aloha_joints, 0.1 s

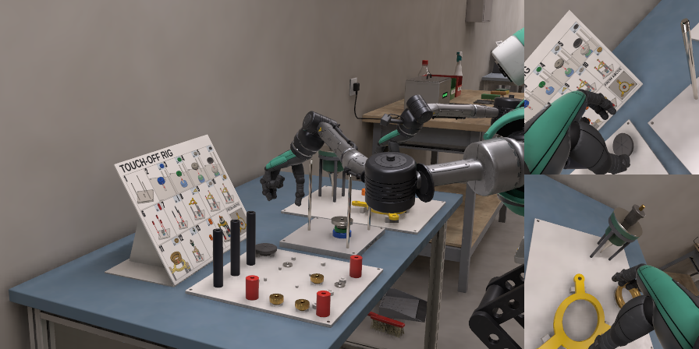R joints 91 67 -79 125 -127 96 -92, 487 -262 137, 0 0 -100, 83 -56 0, 96, tips 15 -12 123, 21 106 124, 4 106 125, -13 107 122, -28 104 102. L joints 87 46 -72 95 59 -71 39, 615 164 140, 1 1 -100, -99 16 -1, 65, tips 15 -7 124, 24 -86 125, 6 -87 125, -10 -40 66, -21 -39 59. Torso joints 226. Base. Camera -87 1592 587, 46 -86 -24, -88 -47 1
[1.515, 0.804, -1.254, 1.664, 1.032, -1.244, 0.689, 0.67, 0.015, -0.007, 0.124, 0.024, -0.086, 0.125, 0.006, -0.087, 0.125, -0.010, -0.040, 0.066, -0.021, -0.039, 0.059, 1.584, 1.161, -1.372, 2.179, -2.220, 1.668, -1.605, 1.00, 0.015, -0.012, 0.123, 0.021, 0.106, 0.124, 0.004, 0.106, 0.125, -0.013, 0.107, 0.122, -0.028, 0.104, 0.102, 0.226, 0.000, 0.000, 0.000]

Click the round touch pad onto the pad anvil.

[1.459, 0.833, -1.252, 1.575, 1.034, -1.142, 0.593, 0.67, 0.015, -0.007, 0.124, 0.024, -0.086, 0.125, 0.006, -0.087, 0.125, -0.010, -0.040, 0.066, -0.022, -0.039, 0.059, 1.584, 1.162, -1.371, 2.179, -2.220, 1.668, -1.606, 1.00, 0.015, -0.012, 0.123, 0.021, 0.106, 0.124, 0.004, 0.106, 0.125, -0.013, 0.107, 0.122, -0.028, 0.104, 0.102, 0.226, 0.000, 0.000, 0.000]
